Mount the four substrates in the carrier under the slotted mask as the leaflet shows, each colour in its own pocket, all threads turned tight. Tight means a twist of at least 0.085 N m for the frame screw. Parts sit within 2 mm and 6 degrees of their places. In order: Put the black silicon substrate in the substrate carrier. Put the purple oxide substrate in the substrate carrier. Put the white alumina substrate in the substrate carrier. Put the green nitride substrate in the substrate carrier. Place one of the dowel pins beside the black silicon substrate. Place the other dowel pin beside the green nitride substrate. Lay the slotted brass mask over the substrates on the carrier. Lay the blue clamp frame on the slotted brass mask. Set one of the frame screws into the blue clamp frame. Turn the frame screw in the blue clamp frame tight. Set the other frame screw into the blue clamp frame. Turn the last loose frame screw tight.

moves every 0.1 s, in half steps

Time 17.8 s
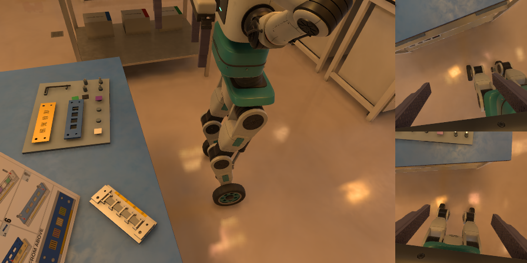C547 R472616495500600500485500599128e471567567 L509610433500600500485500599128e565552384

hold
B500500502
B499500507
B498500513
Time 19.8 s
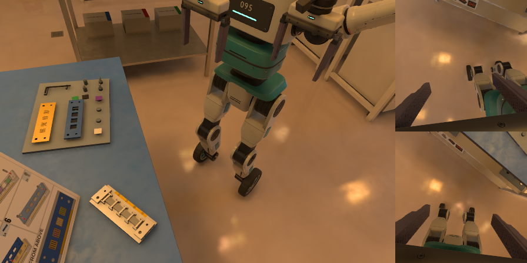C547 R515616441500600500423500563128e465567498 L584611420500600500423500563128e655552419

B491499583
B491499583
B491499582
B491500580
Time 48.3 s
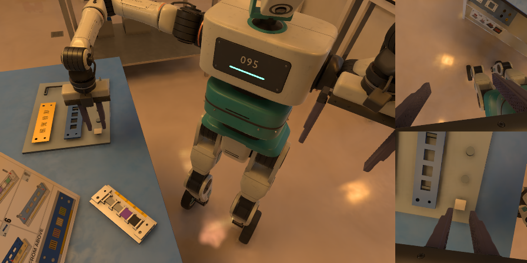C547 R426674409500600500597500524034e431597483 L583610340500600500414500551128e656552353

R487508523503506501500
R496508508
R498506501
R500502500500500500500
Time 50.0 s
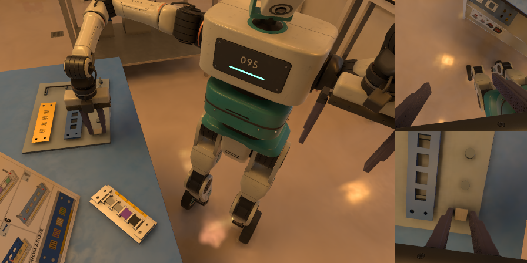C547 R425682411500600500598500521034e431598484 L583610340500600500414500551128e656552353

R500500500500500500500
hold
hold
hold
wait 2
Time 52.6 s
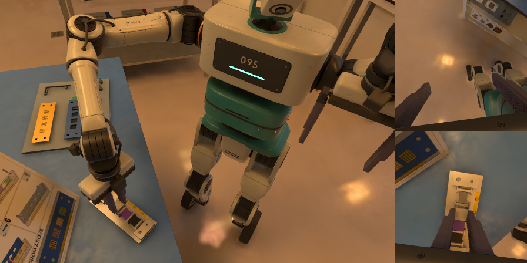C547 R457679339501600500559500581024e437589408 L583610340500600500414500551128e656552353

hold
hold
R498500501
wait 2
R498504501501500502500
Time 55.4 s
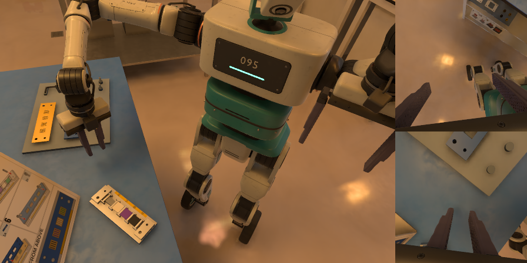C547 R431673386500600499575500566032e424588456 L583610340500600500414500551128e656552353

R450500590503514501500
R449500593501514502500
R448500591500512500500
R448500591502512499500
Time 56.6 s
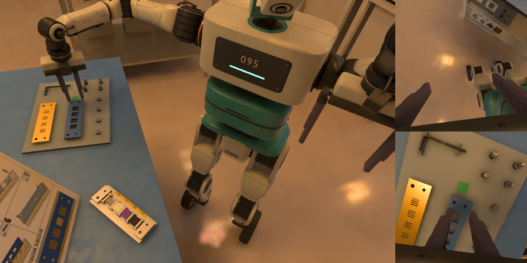C547 R397673446500600499591500541035e445608503 L583610340500600500414500551128e657552353

R461504567501510502500
R472508548503508501500
R484508523
R495508506
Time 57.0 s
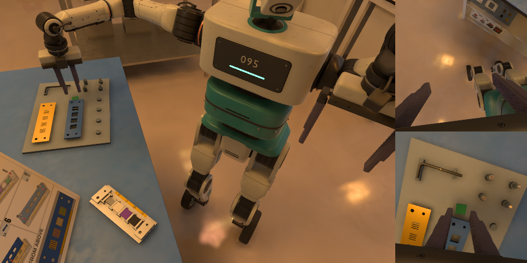C547 R392675454500600500593500537035e447609505 L583610340500600500414500551128e657552353

hold
hold
hold
R502512499e505508504
R502524499
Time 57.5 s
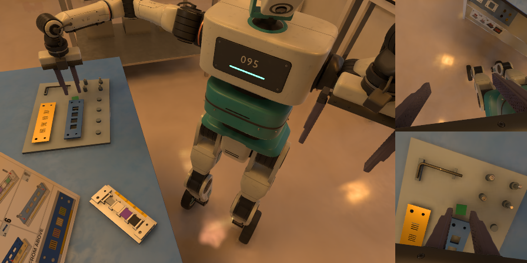C547 R392676454500600500593500537035e448609505 L583610340500600500414500551128e656552353

R500530500
R500530500
R500528500498500501500
R500520500
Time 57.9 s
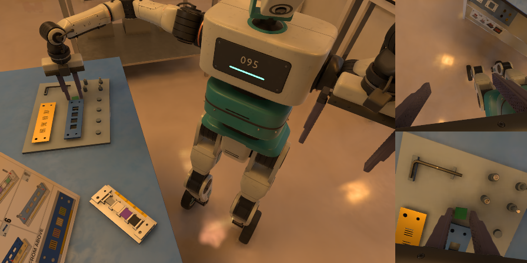C547 R392683454500600500593500537035e447609505 L583610340500600500414500551128e656552353

R501510502
hold
R500502500500502500484
hold
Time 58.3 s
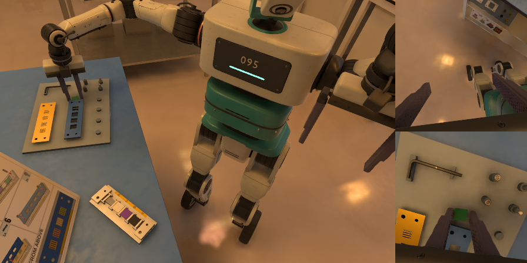C547 R392684454500600500593500537035e448609505 L583610340500600500414500551128e656552353

R500502500500500500500
hold
hold
hold
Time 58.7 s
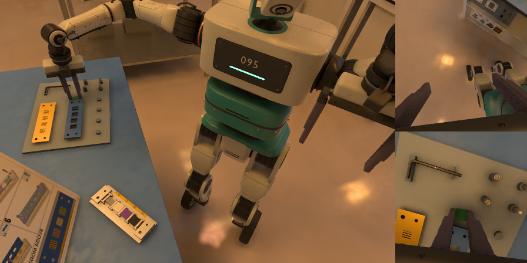C547 R392684455500600500593500537024e448609505 L583610340500600500414500551128e656552353

hold
hold
R500480500
R501458494e504506502
R516450470500496500500
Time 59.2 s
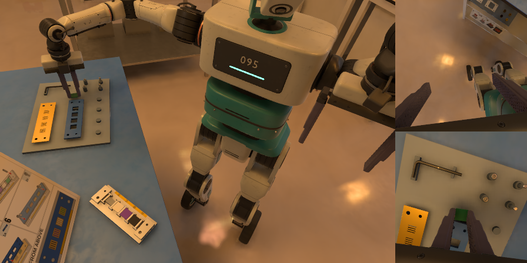C547 R393678453499600499593501537024e448610506 L583610340500600500414500551128e656552353

R531454443500490500500
R540474424502488499500
R545492414502488499500
R547500410499486498500
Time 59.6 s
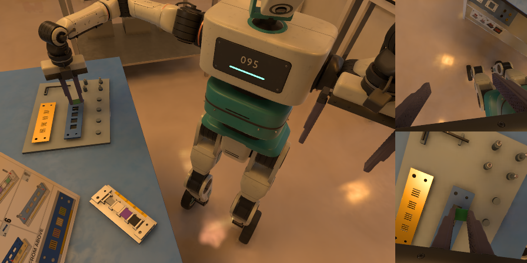C547 R402673436499600501589500545024e443606501 L583610340500600500414500551128e656552353

R548500407497486499500
R549500409499486498500
R547500410499486498500
R547500410499488498500
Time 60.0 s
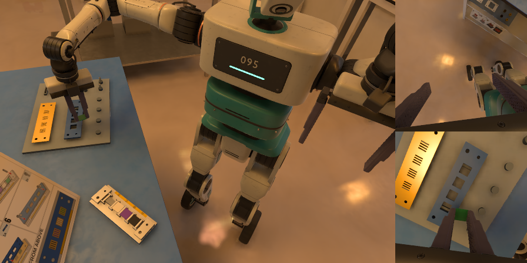C547 R413673416500600501584500555024e434600489 L583610340500600500414500551128e656552353

R547498410499488498500
R546498408498486501500
R546500408498486501500e474462419
R547500410497486499500
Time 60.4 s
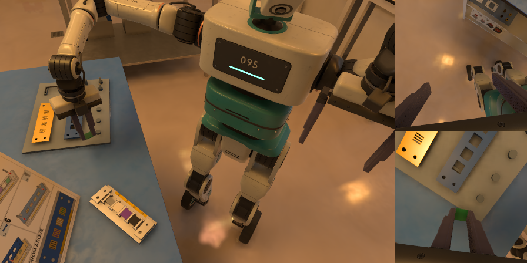C547 R423673395499600500578500563024e427592471 L583610340500600500414500551128e656552353

R547496410497486499500
R550500410499486498500
R546500408499488498500
R546500408499488498500
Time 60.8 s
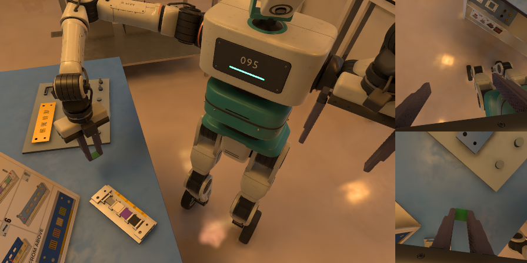C547 R434673375500600500571500570024e424587450 L583610340500600500414500551128e656552353

R547500410498486501500
R547500410498486501500
R547500410497486499500e522494408
R546504411497486499500e529494410
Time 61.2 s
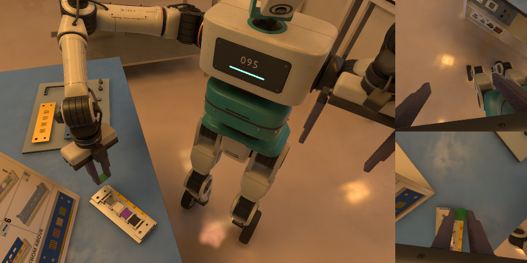C547 R445673355500600500563500578024e428585428 L583610340500600500414500551128e656552353

R543512420498488501500
R529524444500492500500
R516532467
R505526487497498499500
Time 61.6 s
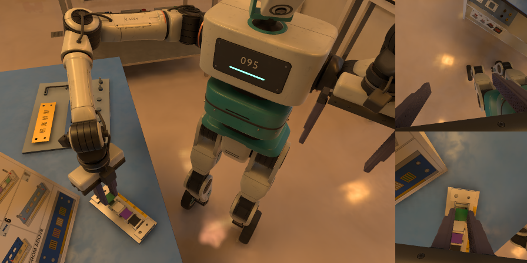C547 R450679344500600500559499581024e433588414 L583610340500600500414500551128e656552353

R501514497
hold
R500502500
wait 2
R500502500
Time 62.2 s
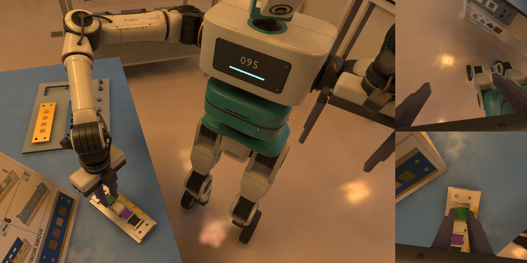C547 R450680344500600500559500581024e433589414 L583610340500600500414500551128e656552353

R500506500
R500508500
R500508500501500502510
R500506500501500502504
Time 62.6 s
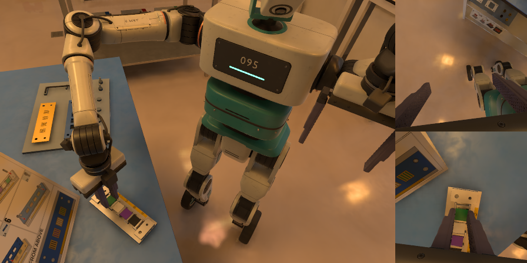C547 R450681344500600500559500581024e434589413 L583610340500600500414500551128e656552353

hold
hold
hold
hold
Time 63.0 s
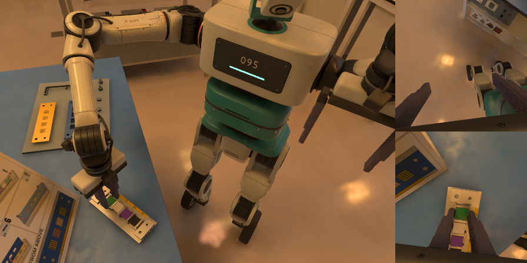C547 R451681344499600500559500581028e434589413 L583610340500600500414500551128e656552353

hold
R497480507500502500500
R494462516500504500500
R487458545500506500500
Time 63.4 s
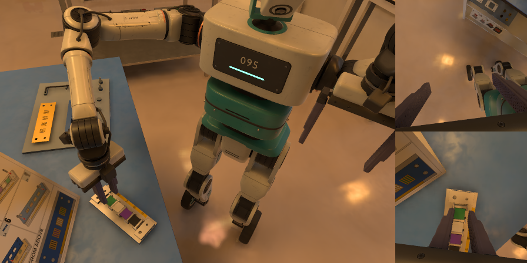C547 R450676347499600500560500580028e433587415 L583610340500600500414500551128e656552353

R478468575500512500497
R472484591500514500500
R471496600502516499500
R471500600502516499500e480502598
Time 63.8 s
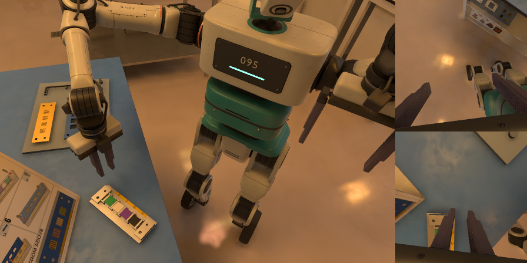C547 R444673367499600499569501573025e426585435 L583610340500600500414500551128e656552353

R471500600502516499496e488502600
R471500600502516499500
R471500600502516499500
R469500601502516499500
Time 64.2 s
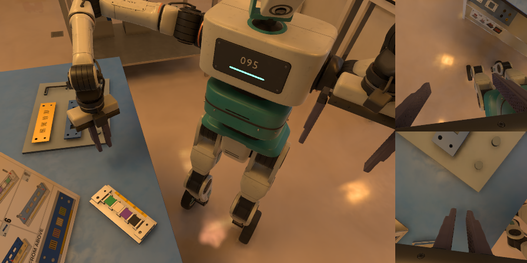C547 R437673389500600499577501564021e425588459 L583610340500600500414500551128e656552353

R469502601503516501500
R471502600503514501500
R471500600503514501500
R469500601503516501500
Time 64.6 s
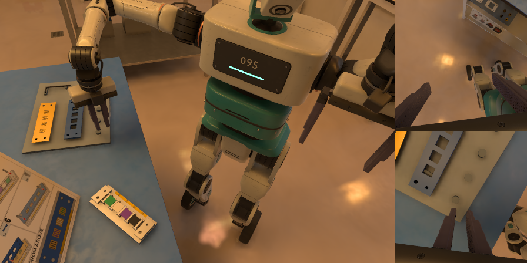C547 R431673412500600499584501554021e431598484 L583610340500600500414500551128e656552353

R469500601502516499500
R469500601502516499500
R469500601503516501500e567548570
R469500601503516501500e569542562
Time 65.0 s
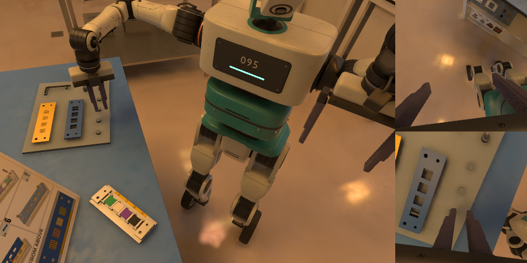C547 R424673434501600499590500543021e446609504 L583610340500600500414500551128e656552353

R469502601503516501500e568532553
R468502602503516501500e568530546
R468500599502516499500e561510541
R470500598503516501500e555488538
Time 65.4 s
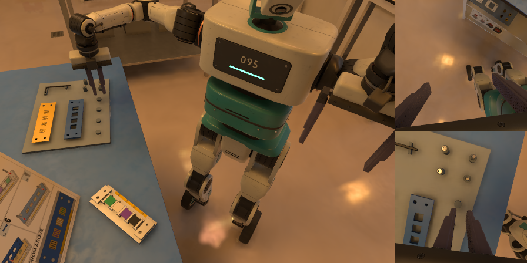C547 R418673456501600499595499532021e461615515 L583610340500600500414500551128e656552353

R472500594503514501500e546490529
R477500576503512501500e534500518
R483504553501508502500e525502512
R490508528e509500503
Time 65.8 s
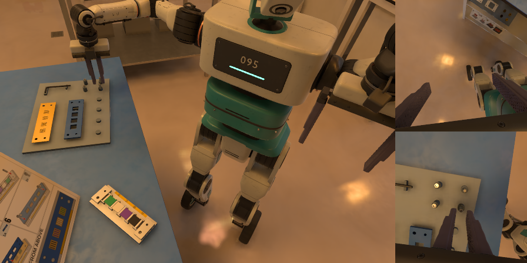C547 R413674471500600499597500524021e470614519 L583610340500600500414500551128e656552353

R497508509
hold
hold
hold
R501508497
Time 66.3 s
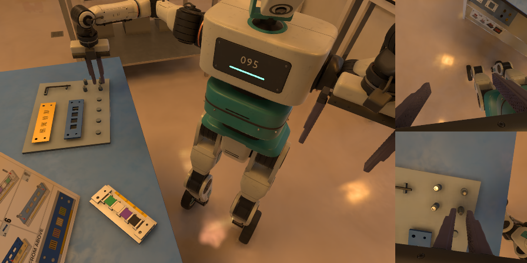C547 R413674471500600500597500524021e470614520 L583610340500600500414500551128e656552353

R499518496
R499518498
R500514500
R500510500
